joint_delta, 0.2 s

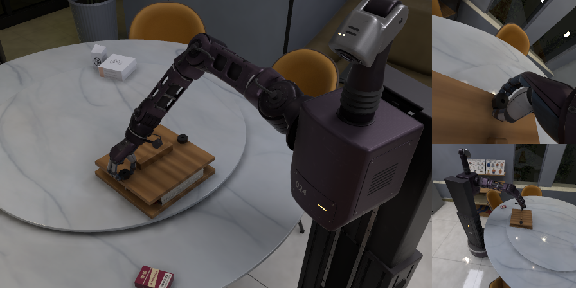R joints 50 93 -105 78 11 12 82, 309 -564 89, 0 0 -100, 100 -7 0, 30, tips 13 18 105, 20 61 106, 6 60 106, -8 34 55, -18 33 50. Torso joints 757. Base. Camera 625 412 1020, -43 -65 -63, -84 54 2

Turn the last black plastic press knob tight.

R509507494532546436504483t504535484i498481494m499482492r500500498l501500498 B500500500
